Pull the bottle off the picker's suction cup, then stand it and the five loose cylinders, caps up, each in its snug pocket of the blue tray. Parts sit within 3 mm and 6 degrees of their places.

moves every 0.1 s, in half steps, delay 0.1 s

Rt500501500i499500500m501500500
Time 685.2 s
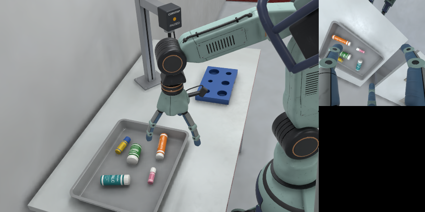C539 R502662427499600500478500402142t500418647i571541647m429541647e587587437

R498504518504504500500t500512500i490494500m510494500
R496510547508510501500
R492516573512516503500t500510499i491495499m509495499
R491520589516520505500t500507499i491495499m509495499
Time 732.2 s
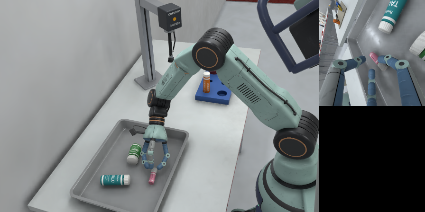C539 R479726446486562423511578561034t500475646i521512646m479512646e532620465

R500530500t500503499i495498499m504498499
R500522500t500504500i496498500m503498500
R500514500t500504500m503498500
R500508500t500501499i498499499m502499499
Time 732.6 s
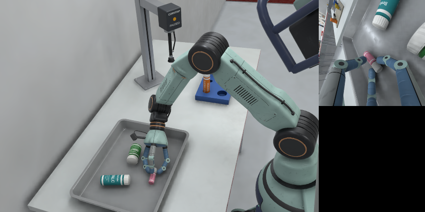C539 R478731446486562423511578561026t500479646i518510646m481511646e530623466

Rt500505498i493496497m507496497
Rt500501500i498499500m501499500
Rt500503500i495497499m504498499
Rt500505498i491496496m508496496
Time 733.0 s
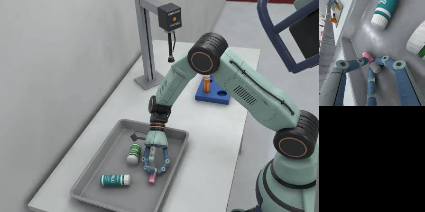C539 R478731446486562423511578561022t500481645i516509646m483509646e530623466

Rt500507497i489495494m511495495
Ri490496495
hold
hold
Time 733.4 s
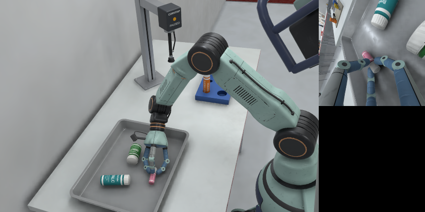C539 R478731446486562423511578561016t500486643i515506645m484507645e530623466

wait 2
R500494500
R500488500
R502476500
R500466500
R500456500t500501500
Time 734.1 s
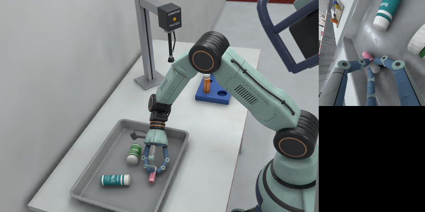C539 R479727446485562423511578561016t500486643i515506645m484507645e532620465

R500454500
R500470500i490498496
R500490500
hold
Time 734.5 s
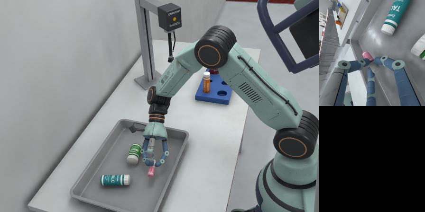C539 R479720446485562423511578561016t500486644i515506645m484507645e535616463

hold
R512494529508496501500
R525488558516492505500
R535484579521490508500
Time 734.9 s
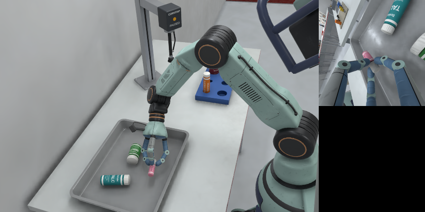C539 R480719451486565426509576565016t500486644i515506645m484507645e537614464

R540482591525490510500m510498496
R542480597527488512500
R542478599527488512500
R542478599527488512500
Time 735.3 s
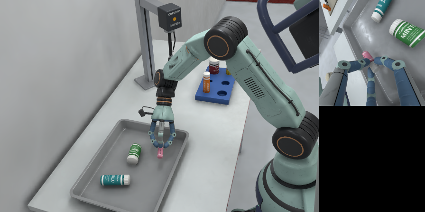C539 R488716468486575436500565576016t500486644i515506645m484507645e544610466

R540478599529488512500i490499496
R538476597529488512500
R540474599529490510500
R538474599527490510500
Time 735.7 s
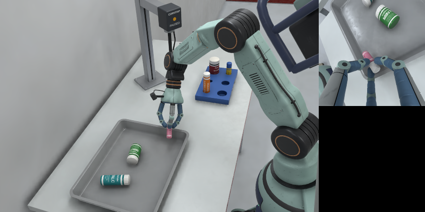C539 R498711493483587453486545588016t500486644i515506645m484507645e553605468

R538474599529490512500
R538474597529490512500
R538472597529490512500
R538472597531490509500
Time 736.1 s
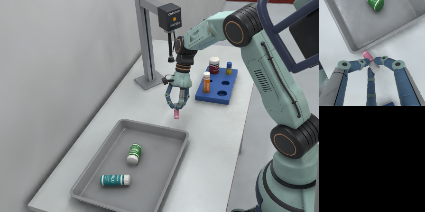C539 R505706512479592468478527594016t500486644i515506645m484507645e558603470

R538472597531490509500
R540472597531490509500
R540472597533490509500
R542474597535490509500
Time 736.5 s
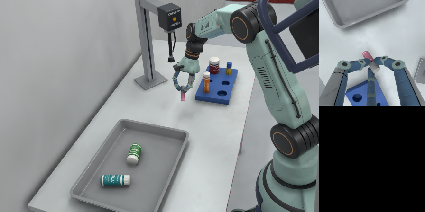C539 R515699536472596490468501595016t500486644i515506645m484507645e564602472

R546476594535490509500
R548480594535490509500
R550484594535488509500
R554494590537488505500i489499496
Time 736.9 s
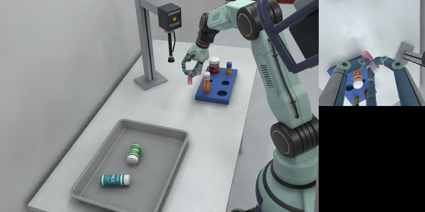C539 R525694558466593511461475589016t500486644i515506645m484507645e569602475

R558504587536488503500
R563522581536488501500m511499496
R566540571536490499500
R562560549530492495500
